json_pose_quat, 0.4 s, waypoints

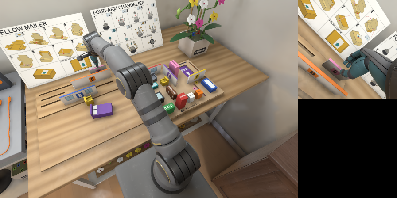R 693 79 98, 0 0 -100, 100 0 0, 17, tips 13 25 104, 18 54 105, 3 54 105. Base. Camera 5 124 613, 53 -29 -80, -48 -88 0
{"arm": {"position": [0.693, 0.079, 0.098], "rotation": [0.000, -0.708, -0.706, 0.001], "gripper": 0.017, "thumb": [0.013, 0.025, 0.104], "index": [0.018, 0.054, 0.105], "middle": [0.003, 0.054, 0.105]}, "base": [0.000, 0.000, 0.000]}

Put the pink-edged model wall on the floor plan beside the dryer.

{"arm": {"position": [0.692, 0.080, 0.069], "gripper": 0.008, "thumb": [0.013, 0.029, 0.104], "index": [0.018, 0.050, 0.105], "middle": [0.003, 0.049, 0.105]}}
